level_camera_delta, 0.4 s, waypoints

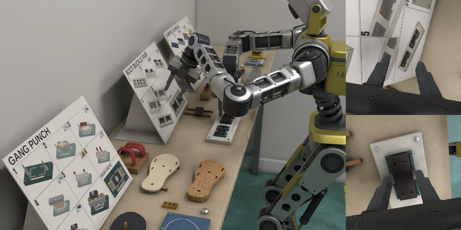R 220 722 1751, 3 99 10, 96 0 -27, 44. L 9 603 1669, -41 90 12, 87 43 -26, 47. Base. Camera 766, 0 38 92, 100 -1 0

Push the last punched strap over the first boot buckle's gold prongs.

R501457529499500506500 L526519542510498487500 B500500500
